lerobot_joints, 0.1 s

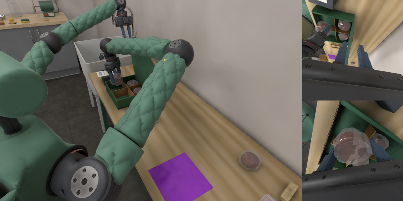R joints 116 11 -107 94 -69 87 -20, 723 123 120, 2 -18 -98, 99 12 0, 82. L joints 106 25 -83 53 122 -109 -88, 945 162 316, -25 -38 -89, 80 -60 3, 26. Torso joints 450. Base. Camera -87 -479 702, 73 32 -61, 42 -91 3
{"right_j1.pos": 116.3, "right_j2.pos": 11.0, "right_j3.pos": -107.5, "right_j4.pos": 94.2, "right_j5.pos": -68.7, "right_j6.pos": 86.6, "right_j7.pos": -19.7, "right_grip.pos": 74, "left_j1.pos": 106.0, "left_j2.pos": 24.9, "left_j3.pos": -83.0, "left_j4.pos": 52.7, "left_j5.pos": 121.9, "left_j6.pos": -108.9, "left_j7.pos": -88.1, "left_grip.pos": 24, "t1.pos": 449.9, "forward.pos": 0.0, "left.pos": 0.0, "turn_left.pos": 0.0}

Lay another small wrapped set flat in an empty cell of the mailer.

{"right_j1.pos": 116.1, "right_j2.pos": 11.0, "right_j3.pos": -107.6, "right_j4.pos": 94.2, "right_j5.pos": -68.9, "right_j6.pos": 86.4, "right_j7.pos": -19.6, "right_grip.pos": 68, "left_j1.pos": 106.0, "left_j2.pos": 24.8, "left_j3.pos": -83.1, "left_j4.pos": 52.6, "left_j5.pos": 121.9, "left_j6.pos": -108.9, "left_j7.pos": -88.2, "left_grip.pos": 24, "t1.pos": 449.7, "forward.pos": 0.0, "left.pos": 0.1, "turn_left.pos": 0.0}
